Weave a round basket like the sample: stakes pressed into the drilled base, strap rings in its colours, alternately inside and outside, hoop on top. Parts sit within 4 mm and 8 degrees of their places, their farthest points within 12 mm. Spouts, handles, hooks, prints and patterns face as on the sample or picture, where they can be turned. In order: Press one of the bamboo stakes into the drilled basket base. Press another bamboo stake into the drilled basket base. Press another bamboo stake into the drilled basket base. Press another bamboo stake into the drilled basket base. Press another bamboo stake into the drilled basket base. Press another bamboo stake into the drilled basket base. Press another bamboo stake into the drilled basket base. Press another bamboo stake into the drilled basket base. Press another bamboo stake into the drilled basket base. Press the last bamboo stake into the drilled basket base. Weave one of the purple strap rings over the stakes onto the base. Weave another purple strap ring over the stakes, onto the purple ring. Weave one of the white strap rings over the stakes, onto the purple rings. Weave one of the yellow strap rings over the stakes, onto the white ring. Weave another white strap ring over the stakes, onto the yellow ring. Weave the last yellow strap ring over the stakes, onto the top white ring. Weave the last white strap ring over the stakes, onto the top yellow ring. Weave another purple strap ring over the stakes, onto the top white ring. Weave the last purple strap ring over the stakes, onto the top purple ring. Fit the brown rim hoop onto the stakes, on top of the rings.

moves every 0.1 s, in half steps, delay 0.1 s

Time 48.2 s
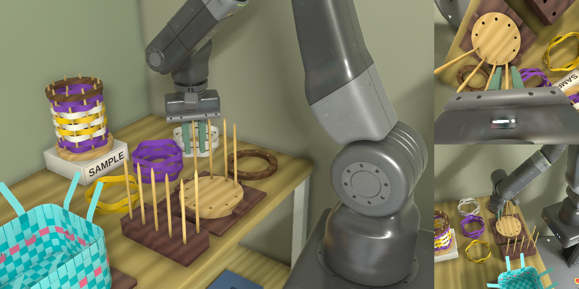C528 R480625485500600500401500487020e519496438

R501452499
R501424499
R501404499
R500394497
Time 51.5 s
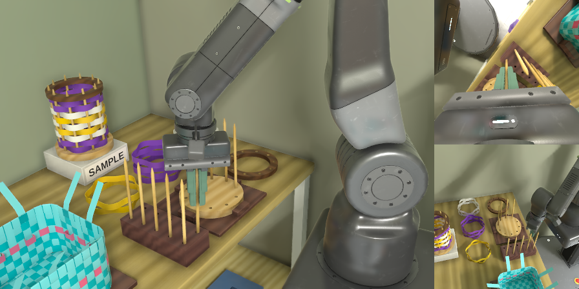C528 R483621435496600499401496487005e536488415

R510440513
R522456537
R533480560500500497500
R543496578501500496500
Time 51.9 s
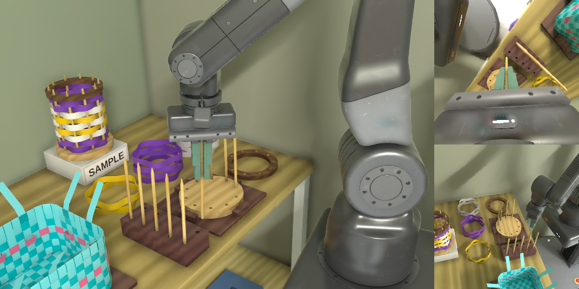C528 R488612443497600499401497487005e547487415

R546502589
R550504594503500497500
R549504590501500496500
R540510572
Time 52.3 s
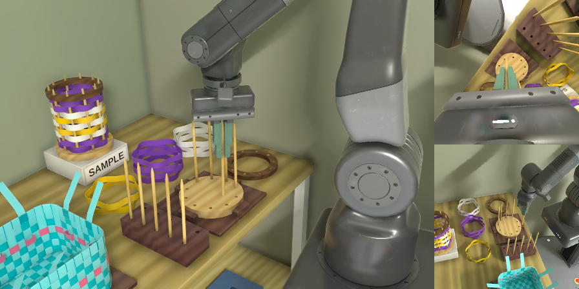C528 R498613462499600499401499487005e545487419

R529518553
R515526530
R504532510501500499500
R500526500
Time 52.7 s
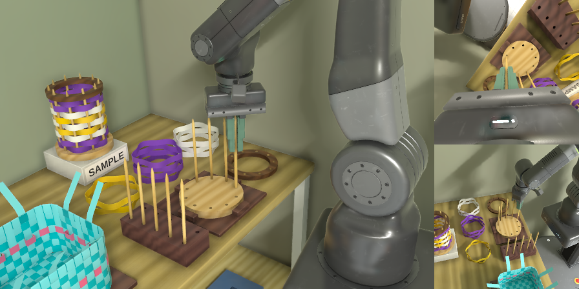C528 R502618469500600499401500487005e540488424

R500518497
hold
hold
hold
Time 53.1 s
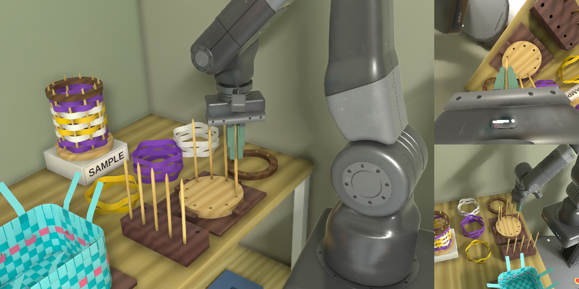C528 R502620469500600500401500487005e538489425

hold
R500500500
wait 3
R500504497
R500510497
R499516499
R500518500
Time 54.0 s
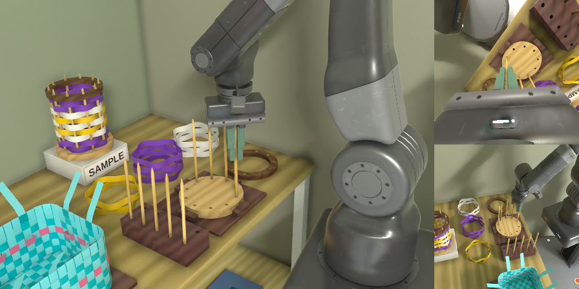C528 R502622469500600500401500487005e536489426

R500518500
R501516499
R501516499
R501520499
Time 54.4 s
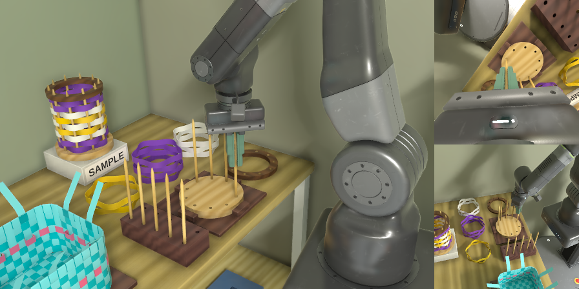C528 R501625469500600500401500487005e533490428

hold
hold
R501508499
R501500499500500500515
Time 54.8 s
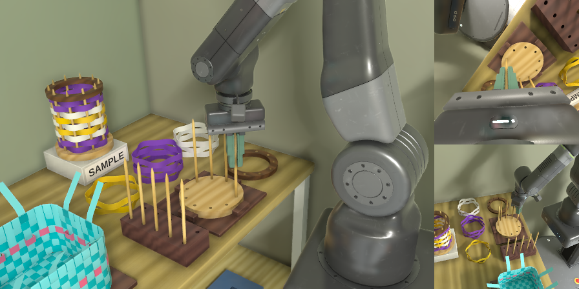C528 R501625469500600500401500487005e533490428

R501498499
hold
hold
hold
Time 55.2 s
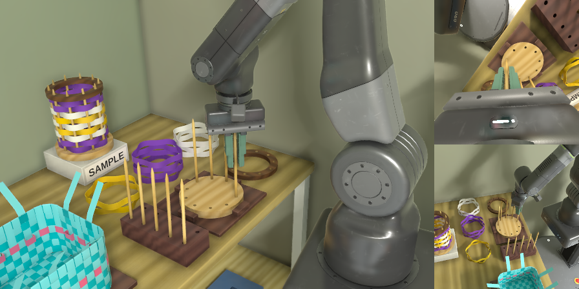C528 R502625469500600500401500487020e534490428

hold
R500496500
R500478500
R500454500
R500426500
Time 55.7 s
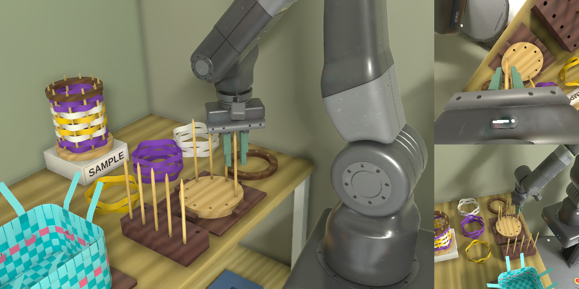C528 R501620469500600500401500487020e538489425

R501406499
R500396497
R494398494
R479416484
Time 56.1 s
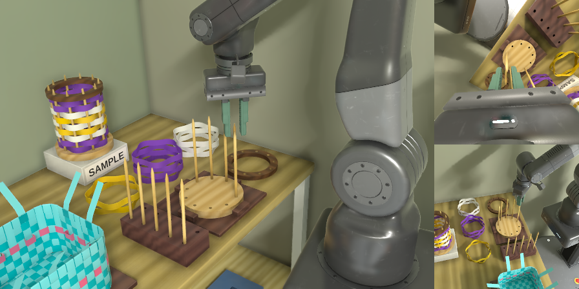C528 R501601468500600500401500487020e554487414

R461442469500500500500
R441476451
R426504439499500501500
R419518434499500504500
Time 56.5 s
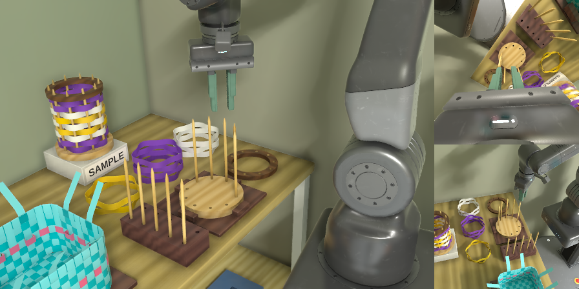C528 R492591461500600500401500487020e556487413

R417522433
R419524431
R420526433497500503500
R430536443499500504500
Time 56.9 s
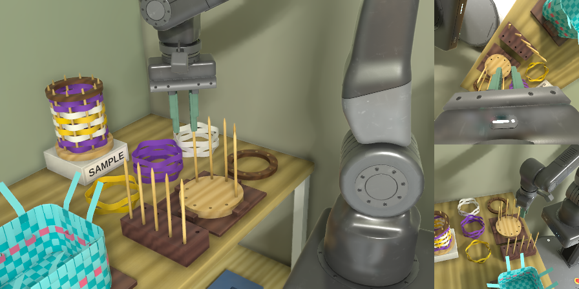C528 R474596446498600500401498487020e545487415

R445548456
R466564474
R485580490
R496586499
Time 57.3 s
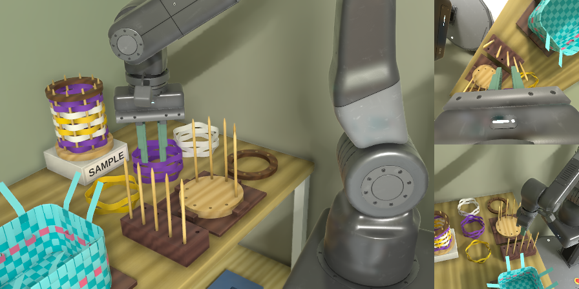C528 R464607438497600500401497487020e531489416

R499584499
R500568500
R500550500
R503526500
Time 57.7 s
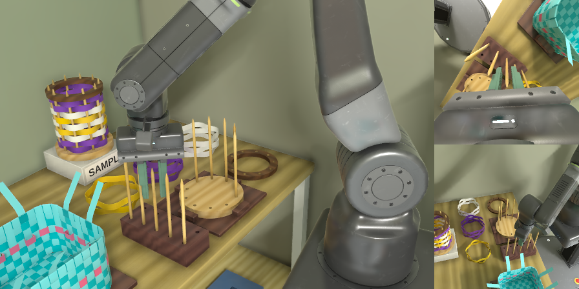C528 R464624438497600500401497487020e518493417

hold
hold
R500498500500500500480
hold
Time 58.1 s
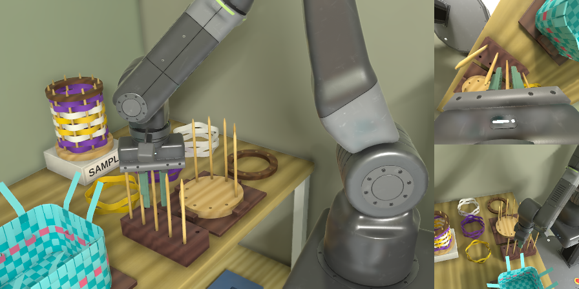C528 R464626438497600500401497487020e517493417

hold
hold
hold
hold
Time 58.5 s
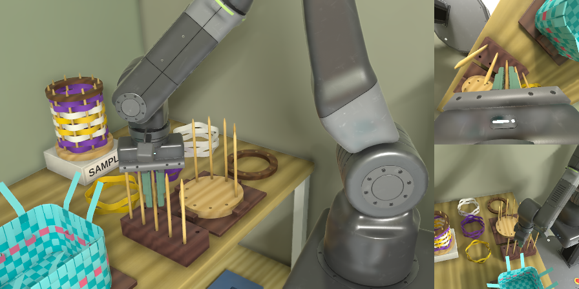C528 R464626438496600500401496487005e517493417

hold
hold
R503478500
R504454501
R507438507
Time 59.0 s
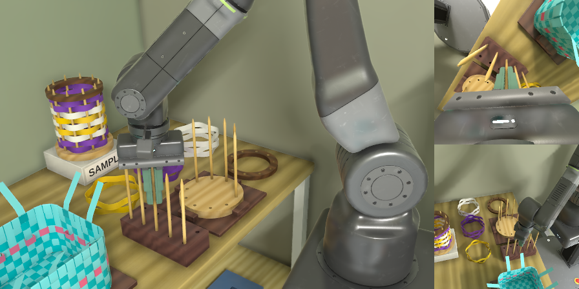C528 R464621438496600500401496487005e522492417

R508438517
R515458544
R521482572
R526498595500500497500
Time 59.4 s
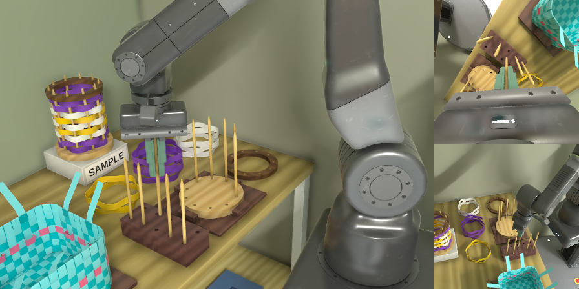C528 R467612450497600499401497487005e529490419

R529502603501500496500
R530502605
R530502602503500497500
R526508586
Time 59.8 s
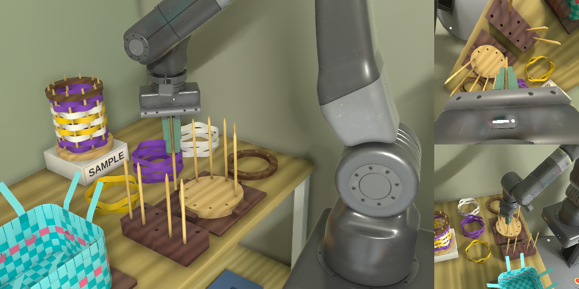C528 R473613469499600499401499487005e527491427

R519516565
R511526537501500499500
R504532513
R500528500
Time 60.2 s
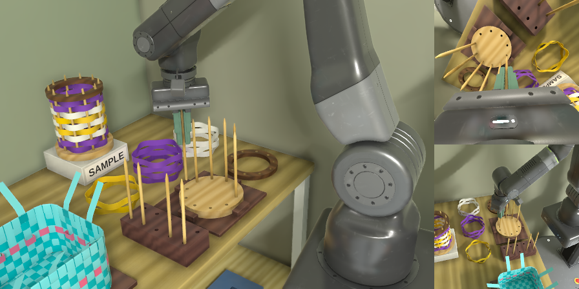C528 R475618478500600500401500487005e522494433

R500518497
R501508499
hold
hold
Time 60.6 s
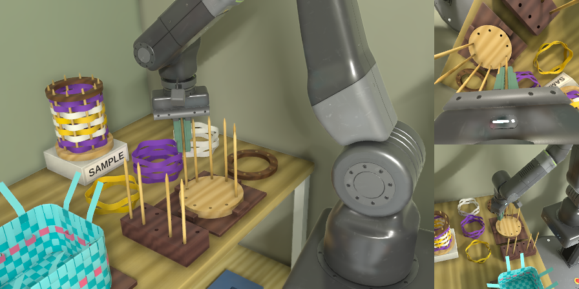C528 R475620478500600500401500487005e520494433

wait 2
R501504496
R503510494
R501514496
R501514499
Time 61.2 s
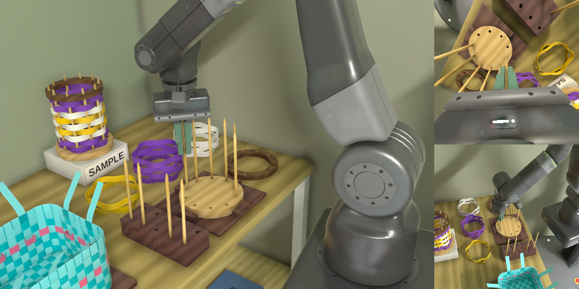C528 R475622478500600500401500487005e519495434

R501516499
R501518499
R501518499
R501520499
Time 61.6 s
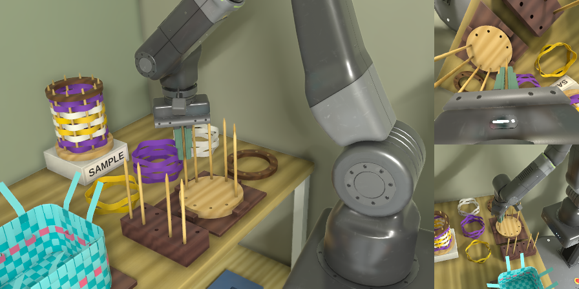C528 R475624478499600500401499487005e517496435

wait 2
R501524499
R501528499
hold
R501528499499500499500
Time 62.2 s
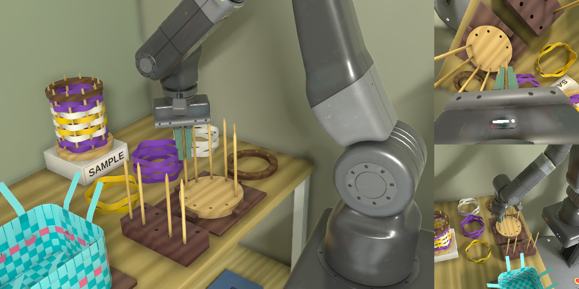C528 R475625478499600500401499487005e517496435

hold
hold
R503512497
R503500497500500500515
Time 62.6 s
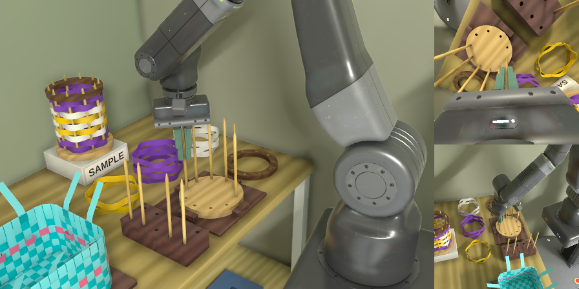C528 R475625478500600500401500487005e517496435

R503498497
hold
hold
hold
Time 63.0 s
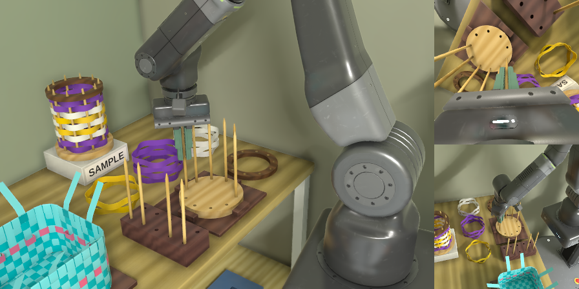C528 R475625478500600500401500487020e518496435

hold
R500494500
R500476500
R501454499
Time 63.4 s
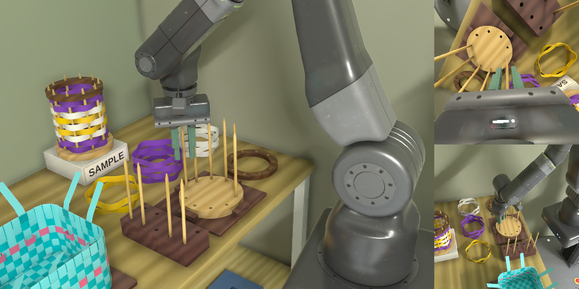C528 R475623478500600500401500487020e519495434

R503424500
R501402499
R500394497
R497398491
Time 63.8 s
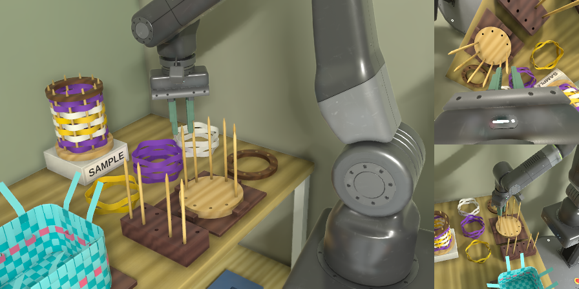C528 R475601477499600500401499487020e531490427

R487418473
R476446450
R464484429499500501500
R457512413
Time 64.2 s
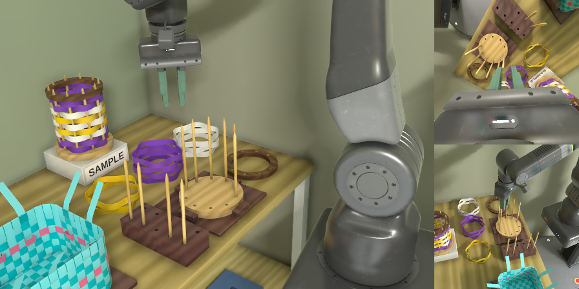C528 R470592468499600500401499487020e537488421

R453526406499500504500
R453530406
R460538416
R465548433499500501500
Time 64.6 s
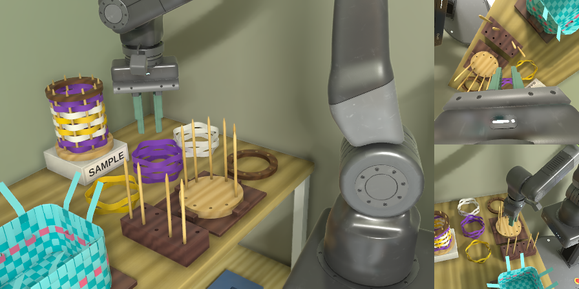C528 R461598449498600500401498487020e533489418

R478566460
R490580484
R497586497
R500584500
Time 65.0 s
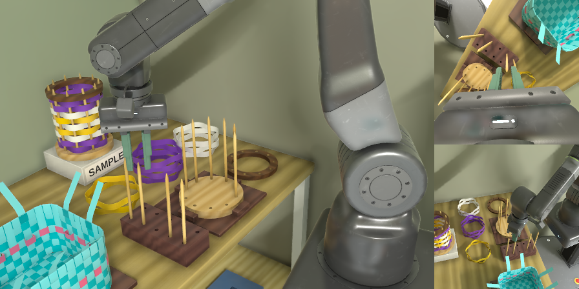C528 R457616443497600500401497487020e521492418

R500570500
R500550500
R500526500
R501508501
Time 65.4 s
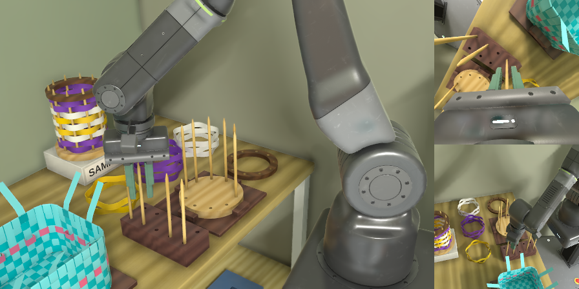C528 R457626443497600499401497487020e512496420

hold
R503498500499500501480
hold
hold
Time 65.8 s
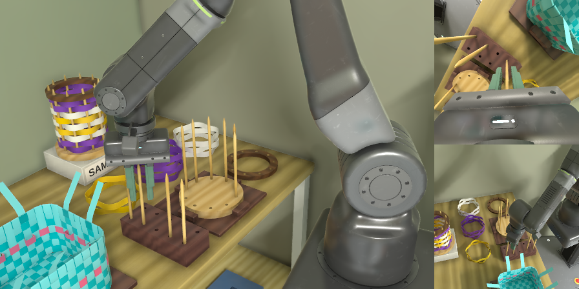C528 R457626443496600499401496487020e512496420

hold
hold
hold
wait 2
R503478500
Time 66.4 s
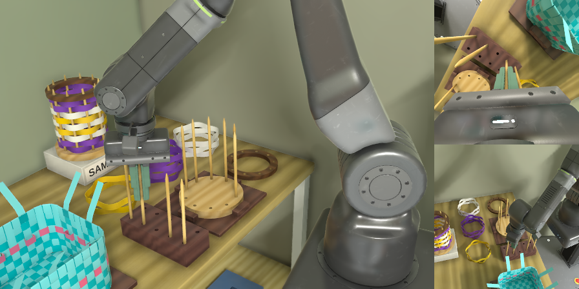C528 R457626443496600499401496487005e512495420

R504454501
R510436501
R521436507
R546458522501500499500
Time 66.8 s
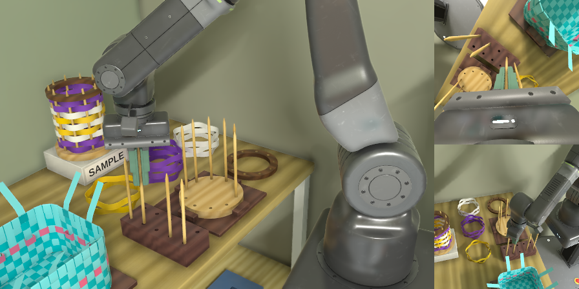C528 R459614444496600499401496487005e523492419

R573482535
R590498543500500497500
R600500548501500496500
R603502548
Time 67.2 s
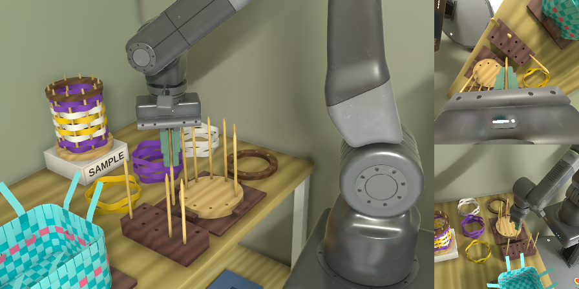C528 R476612453498600499401498487005e535489419

R599504546501500496500
R585508540
R565514532
R538524519
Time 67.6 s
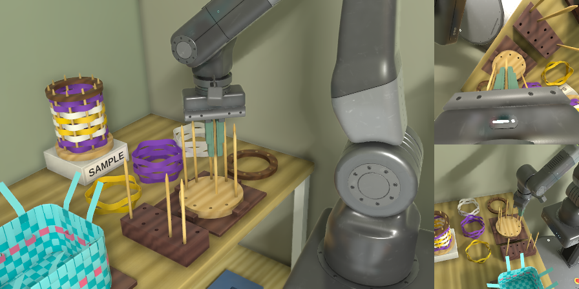C528 R495614461499600499401499487005e542488420

R514534506
R501530501501500499500
R500518500
R500506500
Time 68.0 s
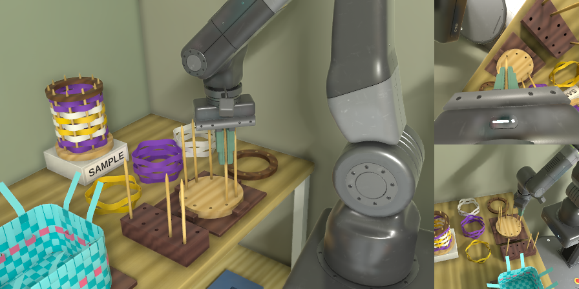C528 R496620462500600500401500487005e538488422

hold
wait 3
R499506496
R499512496
R500516497
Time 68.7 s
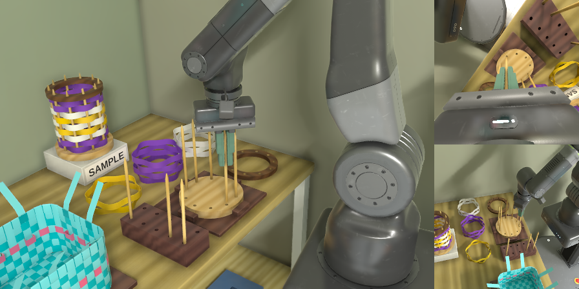C528 R496621462500600500401500487005e536489423

R501516499
R501518499
R500518500
R500518500
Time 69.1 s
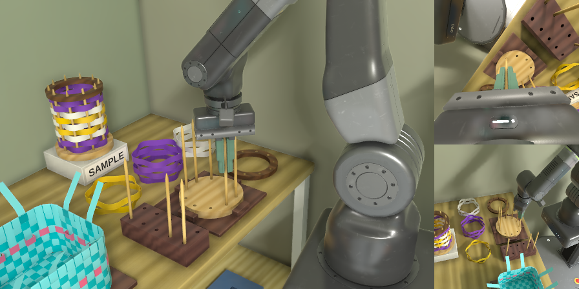C528 R496624462500600500401500487005e533490425

R501518499
R501520499
hold
hold
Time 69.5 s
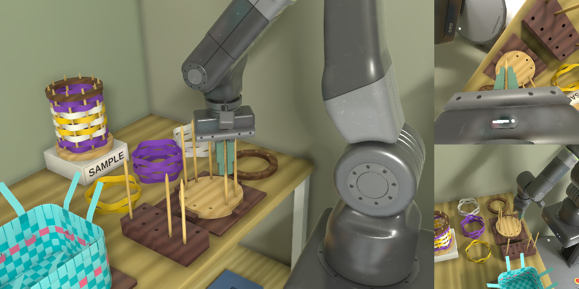C528 R496625462500600500401500487005e532490425

R501508499
R501500499500500500515
R501498499
hold
hold
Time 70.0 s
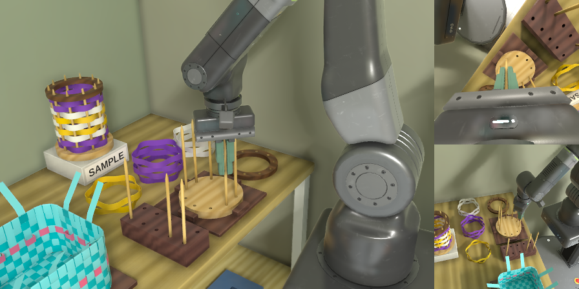C528 R496625462500600500401500487020e533490425

R500494500
R500476500
R500454500
R501426499
